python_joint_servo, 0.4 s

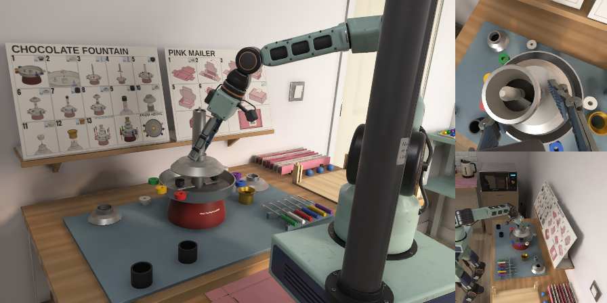R joints 54 53 86 113 -58 46 2, 540 131 1056, 29 35 -89, 77 -63 0, 63. Torso joints 403. Base. Camera -390 497 1358, 86 -42 -29, -42 -90 5
arm.servo_j([0.951, 0.934, 1.493, 1.971, -1.007, 0.808, 0.029])
arm.gripper.move(0.063)
torso.move(0.403)
base.move(0.000, 0.000, 0.000)

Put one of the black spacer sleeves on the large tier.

arm.servo_j([1.083, 0.885, 1.597, 2.052, -0.946, 0.851, 0.021])
arm.gripper.move(0.060)
